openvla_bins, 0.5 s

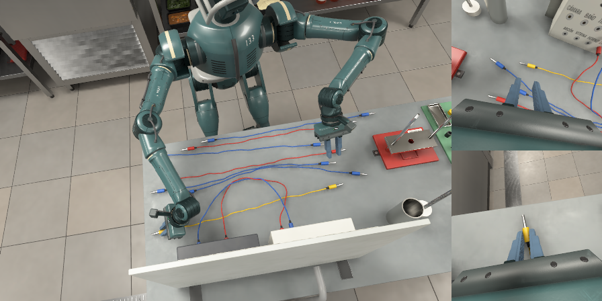R -223 288 1119, -50 51 70, -24 -86 45, 12. L 380 8 1094, 21 85 48, -96 28 -7, 24. Base. Camera 1125, -7 -45 -89

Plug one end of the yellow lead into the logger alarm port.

142 100 96 125 107 85 1 128 128 128 128 128 128 57 128 128 128
